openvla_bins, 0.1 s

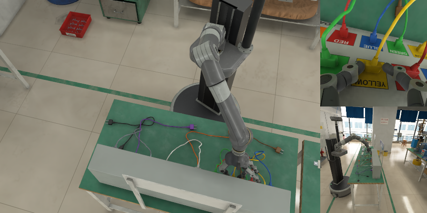R 373 351 1486, 4 79 61, 99 3 -10, 35, tips 0 -31 176, 30 117 163, 0 28 178, -30 117 163. Base. Camera 2471, -5 -49 -87

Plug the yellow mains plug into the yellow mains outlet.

128 127 127 128 128 128 76 128 125 128 128 128 128 128 130 129 128 128 128 128 128 128
